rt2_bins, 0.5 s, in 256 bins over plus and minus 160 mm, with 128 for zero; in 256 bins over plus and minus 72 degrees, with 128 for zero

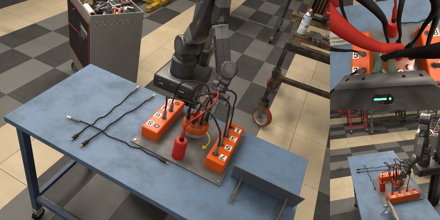R 458 301 153, 57 1 -82, -1 -100 -2, 14. Base. Camera 1569 529 1028, -73 -29 -62, -46 88 14

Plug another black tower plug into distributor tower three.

0 127 128 116 128 128 128 255 128 128 128
